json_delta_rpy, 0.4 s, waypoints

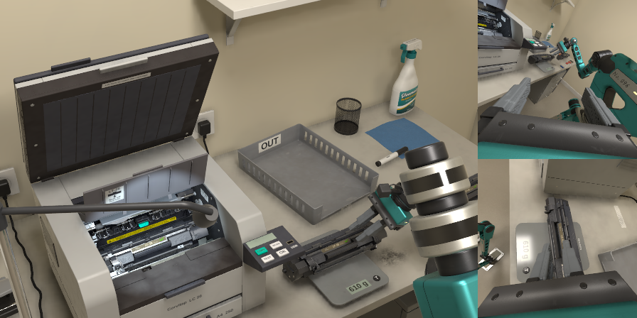R 235 -518 136, 64 23 -73, 66 -66 37, 21. L 379 82 298, -28 -94 -21, -93 21 31, 94. Camera 216 624 1146, 22 -78 -58, -96 -27 0

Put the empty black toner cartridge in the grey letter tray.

{"right": {"position": {"x": 28.8, "y": 16.0, "z": -44.6}, "rotation": {"roll": 0.7, "pitch": 2.0, "yaw": -0.1}}, "left": {"position": {"x": 0.1, "y": 0.1, "z": -0.1}}}
